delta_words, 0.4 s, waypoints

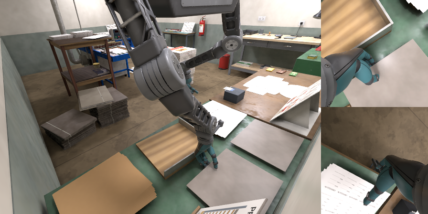R 214 547 1042, 54 56 -63, -28 82 50, 72, tips 15 -12 123, 15 106 124, 6 43 75, -10 41 67. L 210 615 493, 43 73 -53, 48 -69 -55, 21, tips 16 -33 122, 23 -69 125, 6 -69 124, -10 -40 65. Base. Camera 1465, -2 51 86, 100 4 0

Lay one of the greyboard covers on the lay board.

R right 0 close 1t500500500i500500500m500500500r500500500 L right 5 up 2 near 5 tipnear 4 tipright 4 open 19t499514503i501495501m500495501r500500502 B500500500
